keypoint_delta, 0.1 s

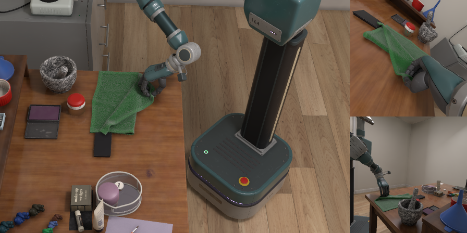R 20 1532 1400, -8 99 -8, -100 -8 2, 8, tips 16 41 120, 21 62 123, 4 67 124, -12 67 121, -28 69 109. Camera 1547, 5 76 64, 100 -7 0

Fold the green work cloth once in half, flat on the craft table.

R496503500491499500508500500t500504500i500496500m500497500r500497500l501496500
